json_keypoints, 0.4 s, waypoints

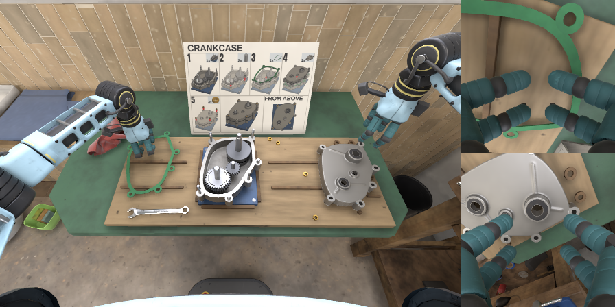R 498 -381 169, 0 0 -100, 86 -51 0, 48, tips 19 -32 131, 19 32 131, -19 32 131, -19 -32 131. L 547 274 32, 1 -5 -100, 96 27 0, 14, tips 19 16 110, 19 -14 110, -19 -14 110, -19 14 110. Base. Head 0 55. Camera 126 -1 606, 57 0 -82, 0 -100 0
{"right": {"points": [498.0, -381.4, 288.8, 468.5, -364.1, 168.9, 526.6, -398.7, 168.7], "thumb": [18.6, -31.6, 130.7], "index": [18.6, 32.2, 131.1], "middle": [-18.6, 32.0, 131.1], "ring": [-18.6, -32.0, 130.9]}, "left": {"points": [545.4, 279.9, 152.3, 563.2, 278.7, 32.5, 530.9, 269.6, 32.5], "thumb": [19.0, 15.8, 110.0], "index": [18.6, -13.9, 109.9], "middle": [-18.6, -14.3, 109.9], "ring": [-18.6, 14.5, 110.2]}, "base": [0.0, 0.0, 0.000], "head": [0.000, 0.961]}

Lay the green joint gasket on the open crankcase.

{"right": {"points": [498.0, -381.4, 288.8, 468.4, -364.1, 168.9, 526.6, -398.8, 168.7], "thumb": [18.6, -31.7, 130.6], "index": [18.6, 32.3, 131.0], "middle": [-18.6, 32.1, 131.1], "ring": [-18.6, -32.2, 130.8]}, "left": {"points": [556.9, 324.2, 159.9, 579.1, 343.7, 39.9, 535.5, 304.4, 39.8], "thumb": [19.0, 27.9, 112.0], "index": [18.6, -27.6, 112.1], "middle": [-18.6, -27.5, 111.7], "ring": [-18.6, 27.3, 112.0]}, "base": [0.0, -0.1, 0.000], "head": [0.002, 0.961]}
